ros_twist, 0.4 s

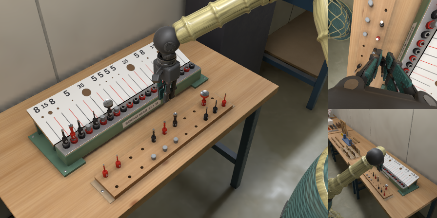R 709 -215 175, 0 1 -100, 97 -24 -1, 13. Base. Camera 219 600 1043, 37 -61 -70, -85 -53 0

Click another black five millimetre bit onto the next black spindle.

twist: {linear: {x: 0.219, y: 0.099, z: 0.005}, angular: {x: 0.00, y: 0.00, z: 0.00}}
gripper: {position: 0.000}
cmd_vel: {linear: {x: 0.000, y: 0.000}, angular: {z: 0.000}}
